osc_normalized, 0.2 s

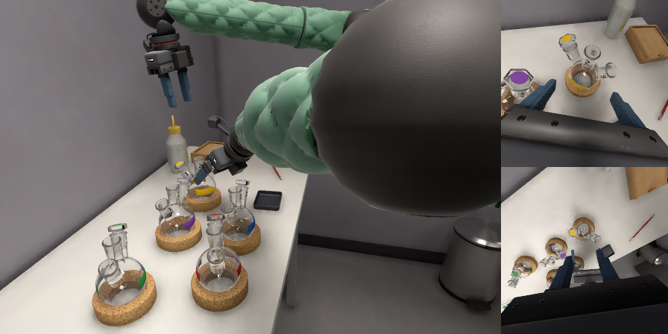R 1047 -181 310, -10 -7 -99, -29 -95 10, 43. L 957 -163 120, 62 -35 -71, -50 -87 0, 101. Camera 664 521 463, 25 -88 -41, -96 -26 -3

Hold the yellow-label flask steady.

[0.000, -0.001, 0.000, 0.000, 0.000, 0.000, 0.22, 0.023, -0.015, -0.024, 0.000, 0.000, 0.000, -0.85]
